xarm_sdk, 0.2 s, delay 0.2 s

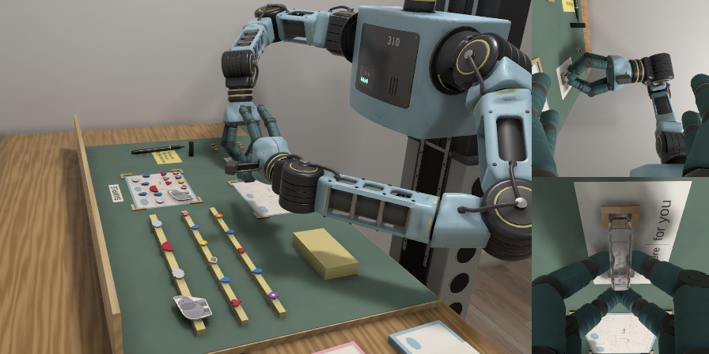R 337 -206 36, 0 26 -97, -100 0 0, 8, tips 19 -12 130, 19 12 131, -19 5 130, -19 -7 130. L 399 2 143, 1 -100 0, 0 0 100, 112, tips 19 66 131, 19 -65 131, -19 -65 131, -19 66 131. Base. Camera 737 875 451, -36 -85 -37, -93 37 5
right.set_servo_cartesian([337.2, -205.6, 35.9, 179.8, 15.0, -89.8])
right.set_gripper_position(64)
right.move_thumb(18.5, -12.2, 130.3)
right.move_index(18.6, 12.4, 131.0)
right.move_middle(-18.6, 5.3, 130.0)
right.move_ring(-18.6, -6.6, 130.0)
left.set_servo_cartesian([398.6, 1.5, 142.6, 89.9, 0.0, 0.3])
left.set_gripper_position(850)
left.move_thumb(18.6, 66.0, 131.2)
left.move_index(18.6, -65.5, 131.3)
left.move_middle(-18.6, -65.5, 131.2)
left.move_ring(-18.6, 66.3, 131.1)
base.move(0.0, 0.0, 0.0)

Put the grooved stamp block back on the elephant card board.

right.set_servo_cartesian([336.9, -207.8, 31.6, 179.8, 15.0, -89.8])
right.set_gripper_position(0)
right.move_thumb(18.6, -7.1, 128.4)
right.move_index(18.6, 3.5, 127.0)
right.move_middle(-18.6, -2.3, 126.6)
right.move_ring(-18.6, 1.3, 126.6)
left.set_servo_cartesian([398.8, 1.4, 142.4, 89.9, 0.0, 0.3])
left.move_thumb(18.6, 65.6, 131.2)
left.move_index(18.6, -65.9, 131.1)
left.move_middle(-18.6, -65.9, 131.1)
left.move_ring(-18.6, 65.8, 130.9)
base.move(0.0, 0.1, 0.0)
